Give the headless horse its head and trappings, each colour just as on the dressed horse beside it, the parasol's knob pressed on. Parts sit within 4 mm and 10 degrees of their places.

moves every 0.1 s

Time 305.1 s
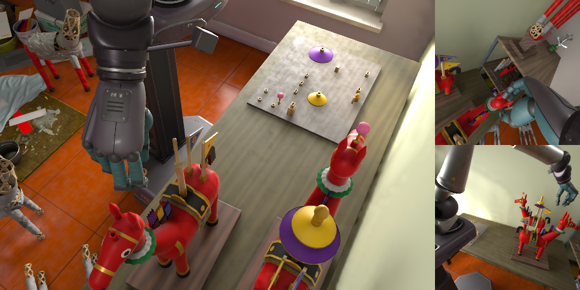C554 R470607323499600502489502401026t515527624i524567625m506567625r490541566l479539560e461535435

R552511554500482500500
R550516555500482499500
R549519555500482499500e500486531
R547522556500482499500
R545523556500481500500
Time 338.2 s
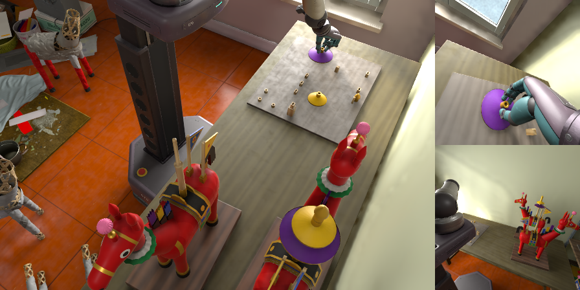C554 R606735544500600502583499556016t515529625i524561626m506559626r490540566l479539559e552606498

Rt500507500i500494500m500494500
Rt500502499i500494499m500499499
Rt500505498i499498499m500498498
Rt500508498i499498499m500497498r500500498l500500498
Rt500507498i499500499r500500497
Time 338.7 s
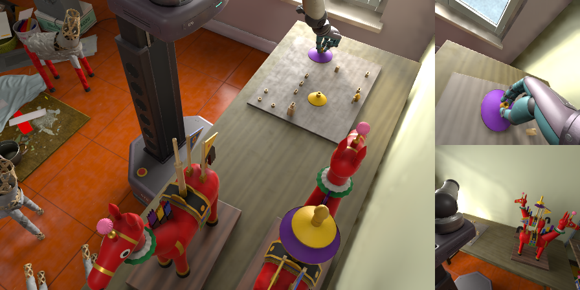C554 R606735544500600502583499556010t515532625i524556626m506556625r490540565l479539559e552606498

Ri499498499l501500497
Rr500500497l501501498
Rt500505499r500501498
hold
hold
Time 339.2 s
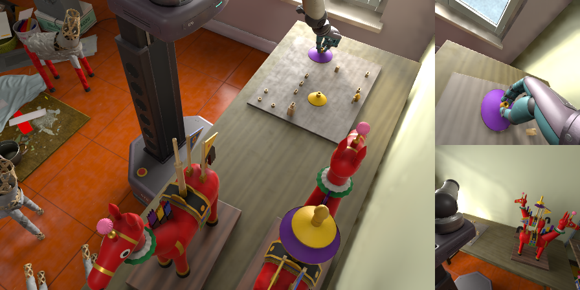C554 R606735544500600502583499556009t516532625i524557625m506556626r490541561l479540556e552606498

R498487498
R496474495
R491458486500504499500
R483450476500509500500
R477446466500514500500
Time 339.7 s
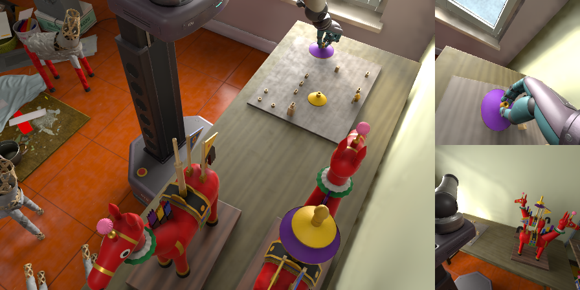C554 R604725541501600502584498554009t516532625i524557625m506556626r490541561l479540556e551595497

R472446458500518500500
R469448453499521500500e475436512
R468450450499522501500t499506498r500500499l500500499e472440511
R467452448499522501500
R466454447500522501500
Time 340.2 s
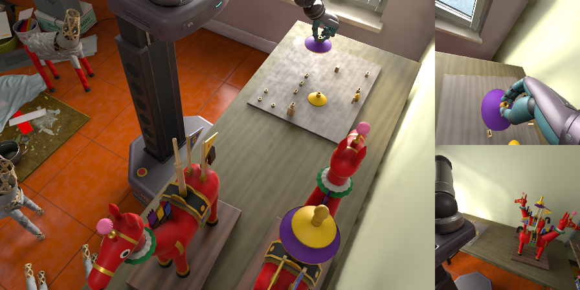C554 R593705523501600501596499530009t516532624i524557625m506556626r490541561l479540555e542570500

R465455446500522500500
R464456446499522500500
R464457445499521500500
R464458445499521501500
R464459444500520501500
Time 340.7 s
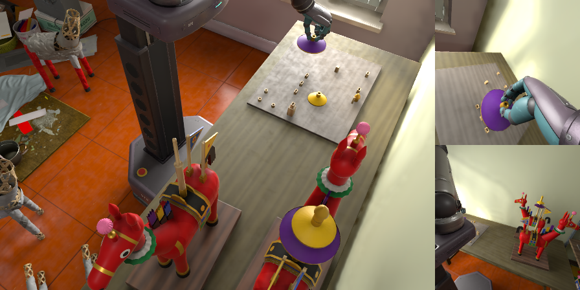C554 R579687502502600501600498500009t515533624i524557625m506556626r490541561l479540555e530551497

R464460445500519501500
R464460444500519500500
R463461445499518500500
R463461444499518500500
R463462444499517501500
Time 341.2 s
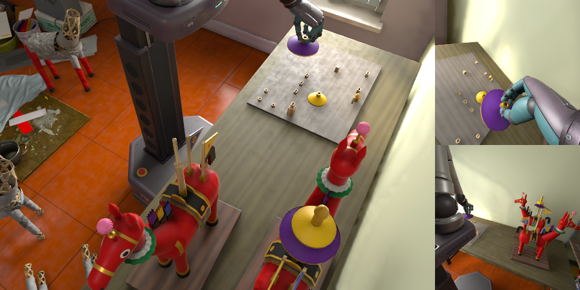C554 R566672480502600500597499475009t515533624i524557625m506556626r490541561l479540555e513536490

R463462443500517501500
R463463443500516501500
R462463443500515500500
R462463443500515500500
R462464443500514500500
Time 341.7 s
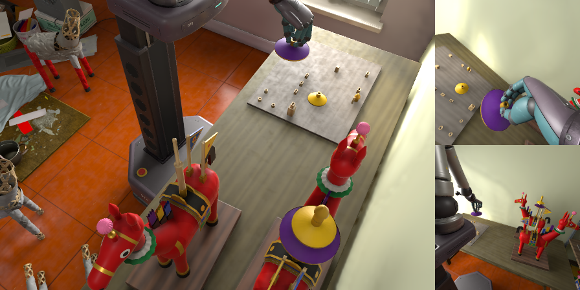C554 R551657457501600500589499454009t515533624i524557625m506556626r490541561l479540555e491526482

R462464443500513501500
R462465443500512501500
R462465442500512501500
R462466442499512500500
R462466441499511500500
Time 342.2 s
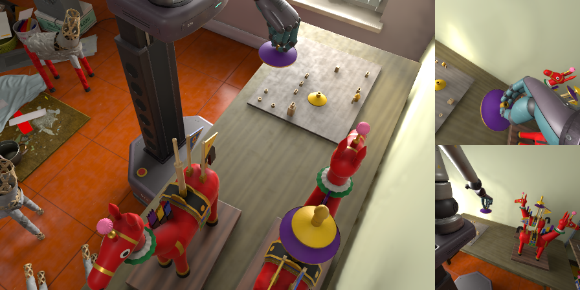C554 R537642435501600500580500439009t515533624i524557625m506556626r490541561l479540555e468522481

R462466441499510501500
R462467440500509501500
R462467440500509501500
R462468440500508500500
R462468440499508500500e504499502
